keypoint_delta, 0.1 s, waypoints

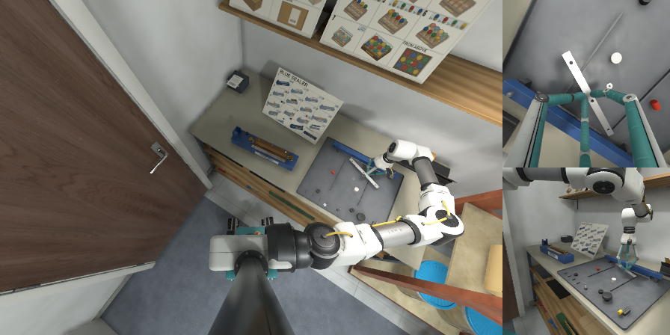R 661 1045 365, 4 100 -3, -89 5 45, 6, tips 0 -7 196, 12 8 199, -5 0 196. Base. Camera 1101, -1 93 36, 100 1 0

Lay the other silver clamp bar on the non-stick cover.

R409458533490502502498500494t500508497i482488492m512497495 B500500500
